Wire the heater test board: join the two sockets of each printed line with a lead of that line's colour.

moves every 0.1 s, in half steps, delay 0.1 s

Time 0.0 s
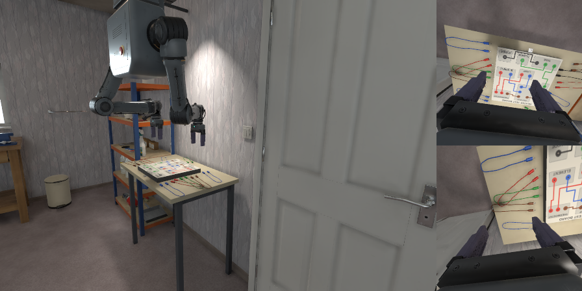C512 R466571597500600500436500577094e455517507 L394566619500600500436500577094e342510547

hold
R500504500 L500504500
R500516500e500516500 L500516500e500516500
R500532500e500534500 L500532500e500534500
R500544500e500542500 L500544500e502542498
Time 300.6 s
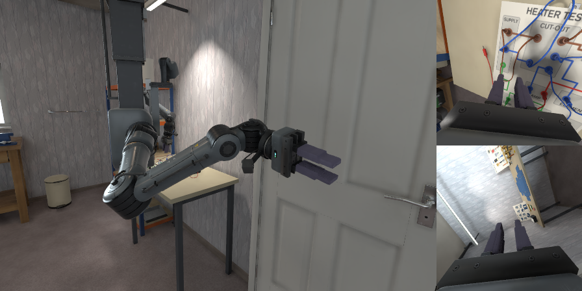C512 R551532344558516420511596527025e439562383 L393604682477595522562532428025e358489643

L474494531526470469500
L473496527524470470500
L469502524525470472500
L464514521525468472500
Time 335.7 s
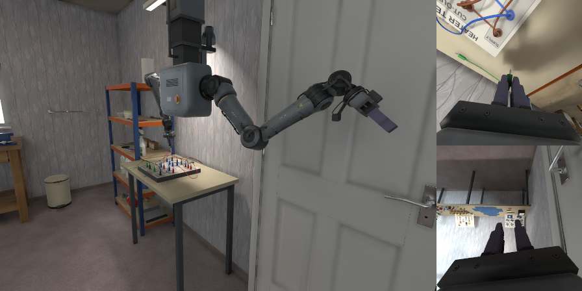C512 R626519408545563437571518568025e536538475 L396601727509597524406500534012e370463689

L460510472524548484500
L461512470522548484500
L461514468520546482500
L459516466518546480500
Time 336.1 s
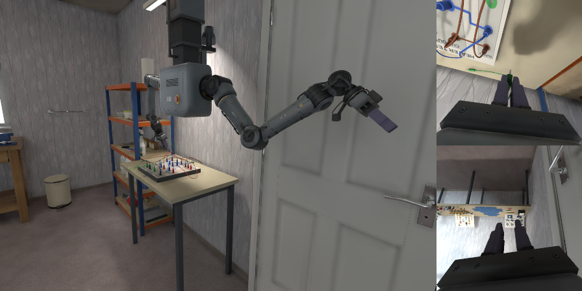C512 R626519408545563437571518568025e536538475 L387603721529590533424500565012e369465689

L461518466516548479500
L465520467514548479500
L469522465512548479500
L473524465508550481500
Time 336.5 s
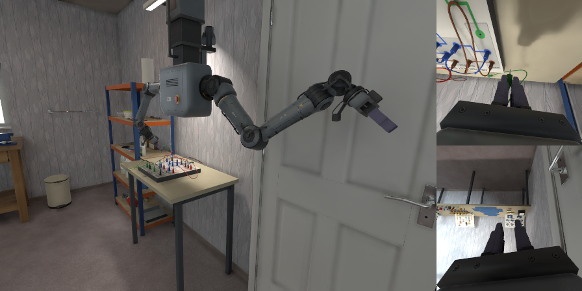C512 R626519408545563437571518568025e536538475 L377607713554580528453500588012e366481689

L481524468506550482500
L491526469503550488500
L499530466500550496500
L510534463500542498500
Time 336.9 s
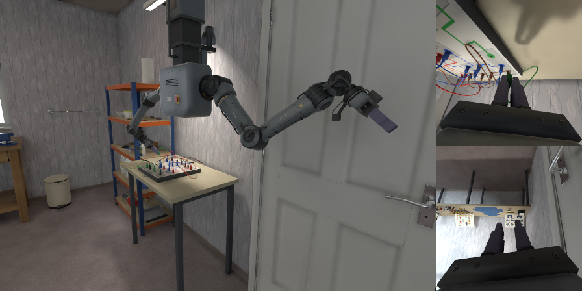C512 R626519408545563437571518568025e536538475 L373614704571571503495500600012e364502685

L520532458500530500500
L528522456500514500500
L530510465
L521504474
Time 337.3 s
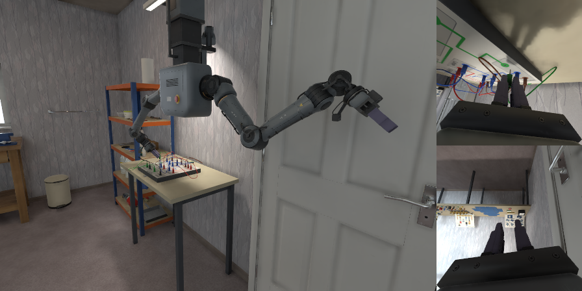C512 R626519408545563437571518568025e536538475 L378619695571570490514500599012e365506684

L513502485
hold
L502500498
hold
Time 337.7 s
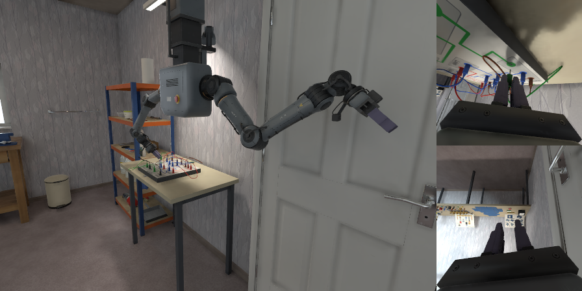C512 R626519408545563437571518568025e536538475 L381620692570570490514500599012e365504686

hold
hold
L500506502
L500514502
L500516500
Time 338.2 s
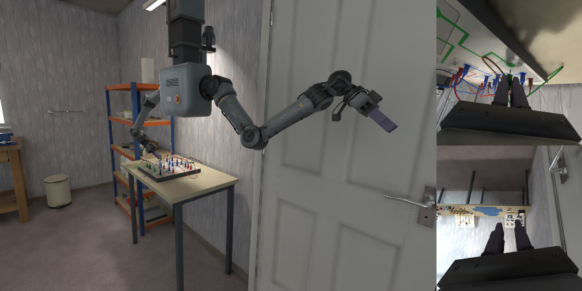C512 R626519409545563437571518568025e536538475 L380621692570570490514500599012e365504685

L500516500
L500514500
L500512500
hold
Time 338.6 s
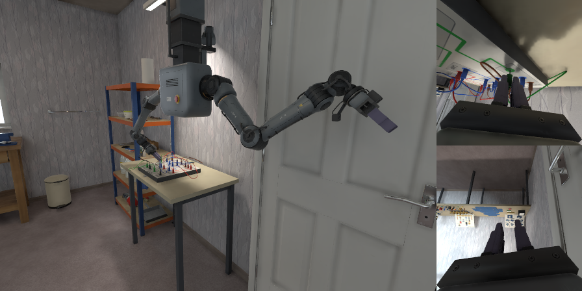C512 R626519409545563437571518568025e536538475 L380624692571570490514500599012e365508684

L502506500
hold
hold
hold
L502512500502500504500
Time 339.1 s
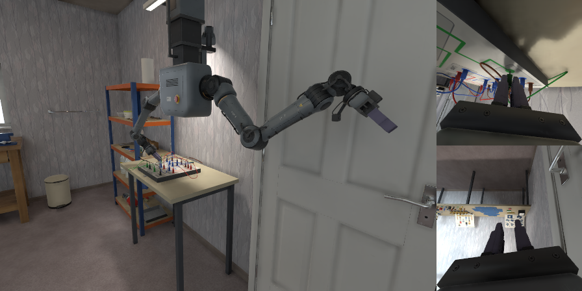C512 R626519409545563437571518568025e536538475 L380624692571570490514500599012e365509684

L502518498499500506500
L500520498500500504500
L500522498
L500522498
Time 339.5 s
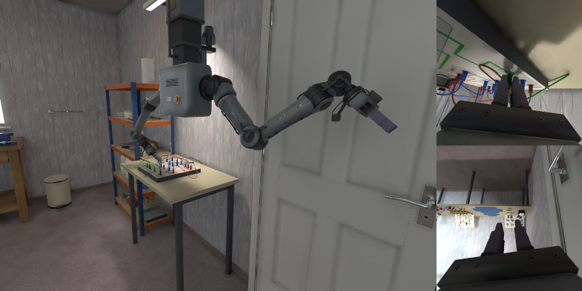C512 R626519409545563437571518568025e536538475 L380625692570570489515501599012e366510684

hold
hold
L502506500
L500498502
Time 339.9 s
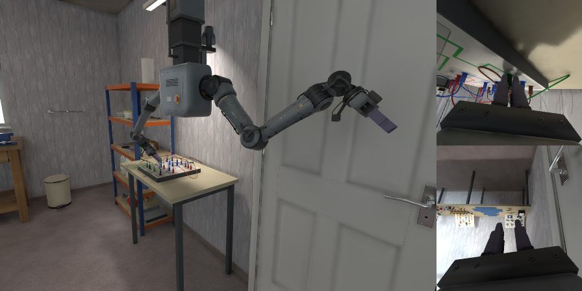C512 R626520409545563437571518568025e536538475 L380626692570570489515500599012e366511683

hold
hold
hold
L500498502500500500514
hold
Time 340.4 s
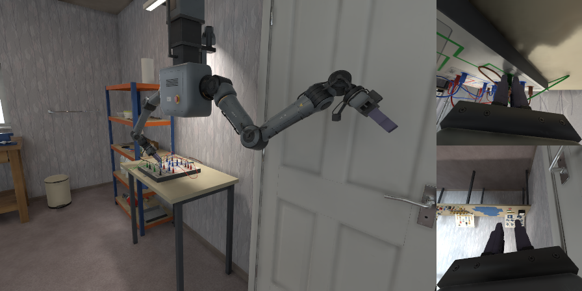C512 R626519408545563437571518568025e536538475 L380626692569572490514501599012e366509684

hold
hold
hold
L500500498
L504482504506504499500
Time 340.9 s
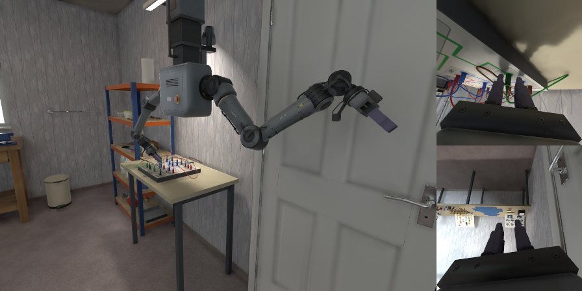C512 R626519409545563437571518568025e536538475 L380626692569572490514500599026e366509684

L512448519519510494500
L527426533531516491500
L547422537539520490500
L565430536543524488500
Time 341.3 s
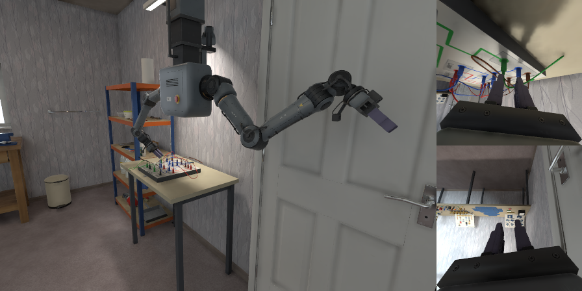C512 R626519408545563437571518568025e536538475 L382618695571570493519490598026e365499687

L571442535545526490500
L573456533545526494500
L571468531545526496500
L567482531545528496500
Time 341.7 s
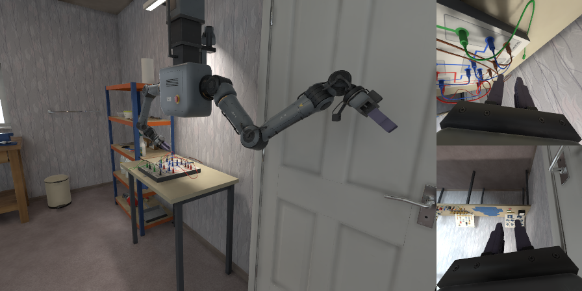C512 R626519409545563437571518568025e536538475 L399603704575566504536454581026e365484689

L561494530544530498500
L558500528544530500500
L554504527544530502500
L550504525542530504500
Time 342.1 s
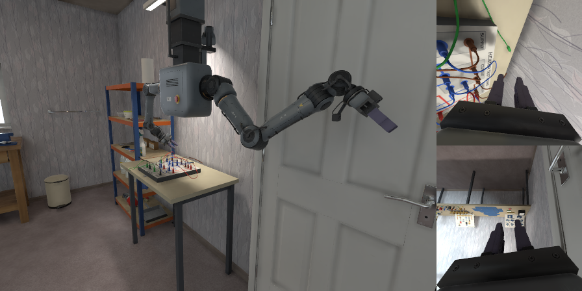C512 R626519409545563437571518568025e536538475 L413601710578562509551430550026e366482689

L546502522542530506500
L542500520542532506500
L536500520540532506500
L532500519540534506500
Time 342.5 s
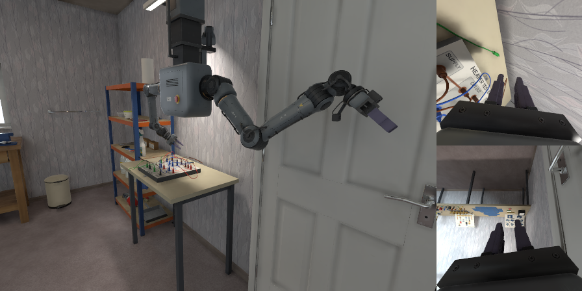C512 R626519408545563437571518568025e536538475 L423601715578562510561422512026e367483690

L529498517539534508500
L525498516537534508500
L521498516537536508500
L517496514537538508500
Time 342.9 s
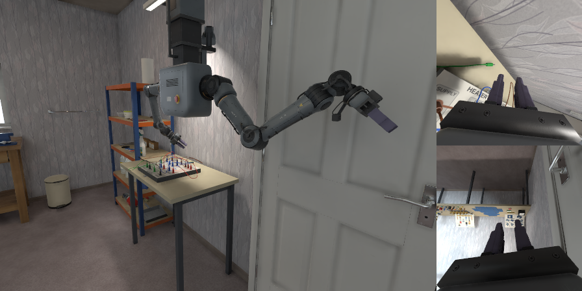C512 R626519408545563437571518568025e536538475 L430601719577564509563428473026e367483690

L513494511535538507500
L509496511533538509500
L505496511533538509500
L501500510533538507500
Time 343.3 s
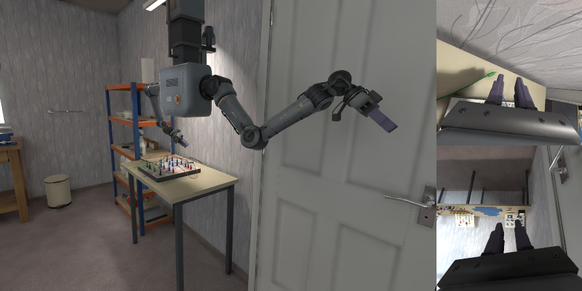C512 R626519408545563437571518568025e536538475 L433600722575566505554444437026e368483691

L497508508533540507500
L493520505531542507500
L491534505529542507500
L488546503529542507500
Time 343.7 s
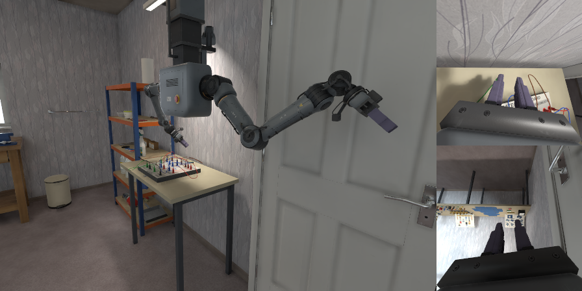C512 R626519408545563437571518568025e536538475 L433602724571570499532466412026e368484691

L482552502527542507500
L480552502526540504500
L482544502522536504500
L482534500518532504500
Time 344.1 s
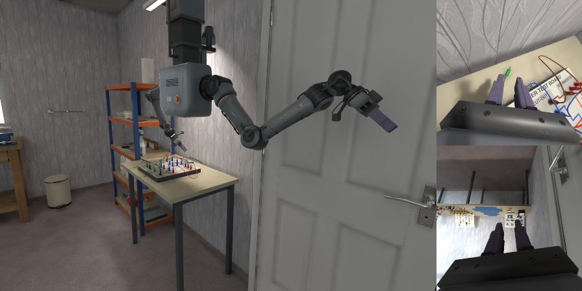C512 R626519408545563437571518568025e536538475 L429613725567574493503487401026e370493692

L482522500516530504500
L484514500512522501500
L492506499506510501500
hold
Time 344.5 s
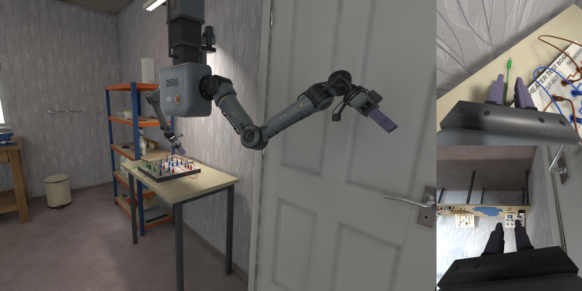C512 R626519409545563437571518568025e536538475 L425619725564576487481499402026e371498692

hold
hold
hold
L526510497500504498504
L555522491499508492500
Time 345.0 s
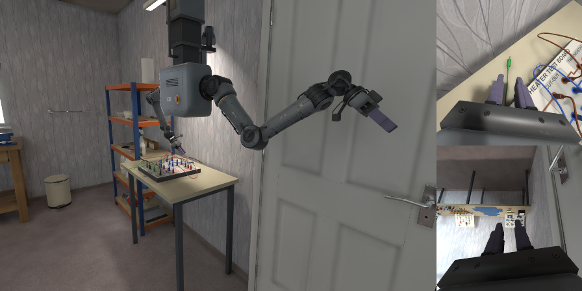C512 R626519408545563437571518568025e536538475 L425619725563577487480500402026e371498692

L574534487495516485500e535562507
L572540485494522479500
L555540493492526477500
L527540493492524479500
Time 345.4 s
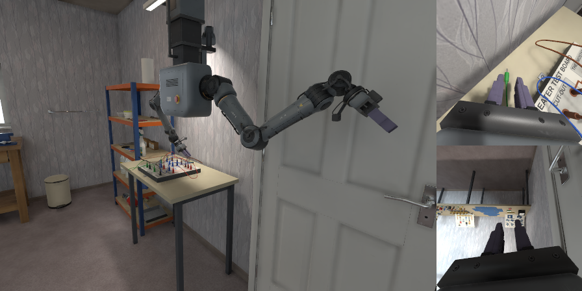C512 R626519408545563437571518568025e536538475 L437625722568571479471500404026e378511693

L514534497495514485500
L506530499
L502524500
L500518500
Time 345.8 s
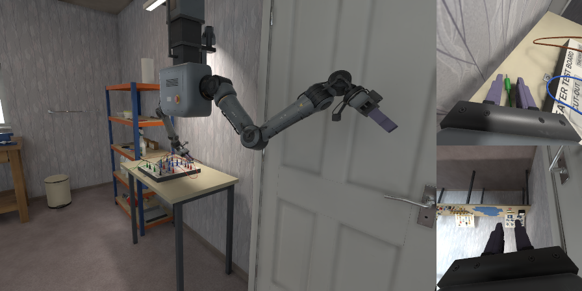C512 R626519408545563437571518568025e536538475 L443634721572560466458500409030e389525692

L500510500
hold
hold
L500500500500502500471
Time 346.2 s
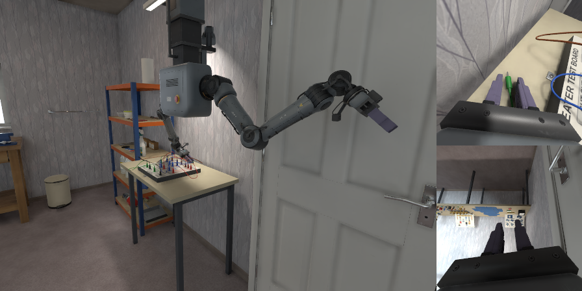C512 R626519408545563437571518568025e536538475 L444636721572560467458500409030e391527692

hold
L500500500500500500500
L500500500
hold
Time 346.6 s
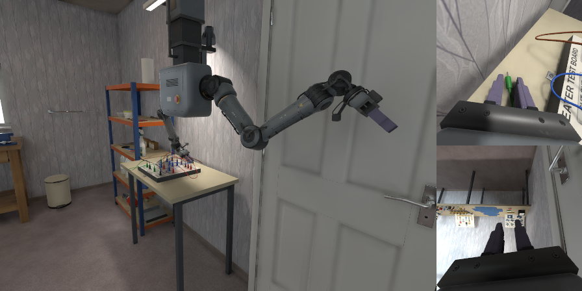C512 R626519408545563437571518568025e536538475 L443636721572560466457500410020e392527692

hold
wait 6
L498494500
L494466501
L489434505500500502500
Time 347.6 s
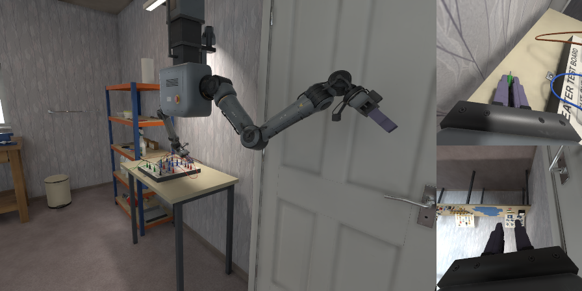C512 R626519408545563437571518568025e536538475 L444636721572560466457500409011e391527692

L479410512505500511500
L471400513508500519500
L460402514513498529500
L449410511516496538500
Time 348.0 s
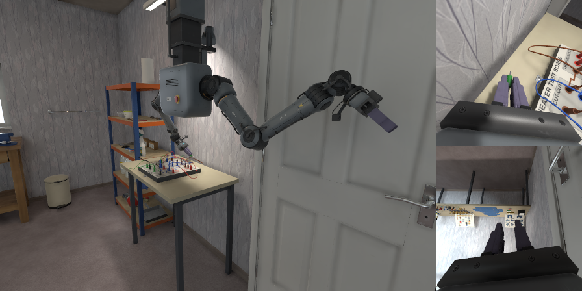C512 R626519409545563437571518568025e536538475 L439617723567567469458500409011e379506695

L433422508518490544500
L419438502518486548500
L412452496516486548500
L407464489516484548500
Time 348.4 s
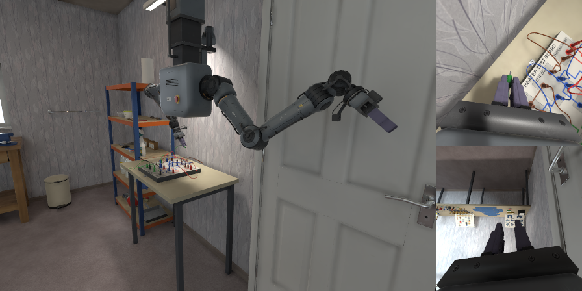C512 R626519409545563437571518568025e536538475 L427601725547587482464500407011e367482690

L402474479513482549500
L397480464511480549500
L396488452510482547500
L397494444508482545500
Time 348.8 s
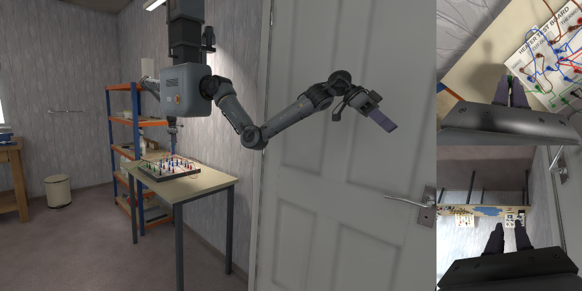C512 R626519409545563437571518568025e536538475 L403593720508600498478500402011e362469684

L402500434506480545500
L407502427504480543500
L413508419502482542500
L420512414500482540500
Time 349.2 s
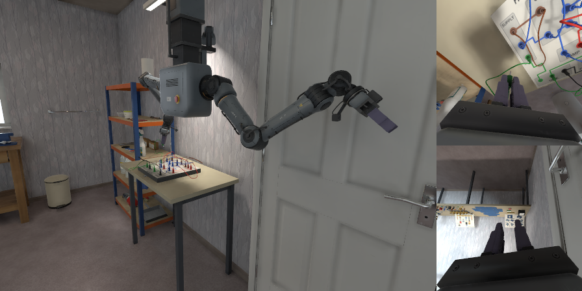C512 R626519408545563437571518568025e536538475 L380593706474597502493500400011e362464683

L428516409500480538500
L435522407499478536500
L443532406495476532500
L450546411496474526500
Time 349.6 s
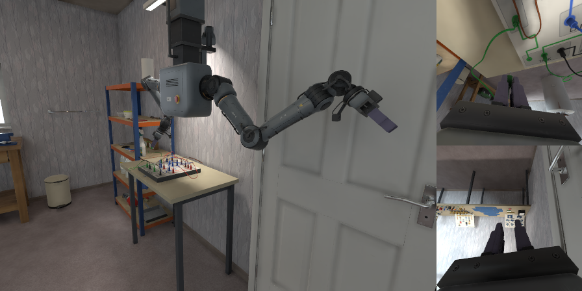C512 R626519408545563437571518568025e536538475 L364596686447585496509500400011e365472687

L466566432498478516500
L484582456500484504500
L496574480
L501554494
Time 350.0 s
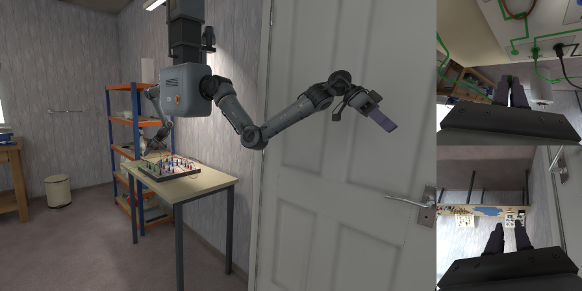C512 R626519408545563437571518568025e536538475 L356611671439578484525500403011e368490691

L502536500500500500500
L502522502
L502510502
hold
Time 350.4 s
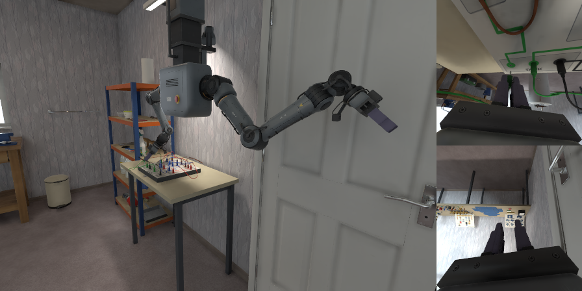C512 R626519408545563437571518568025e536538475 L356620670439578484526500403011e370498691

hold
L500500500
hold
hold
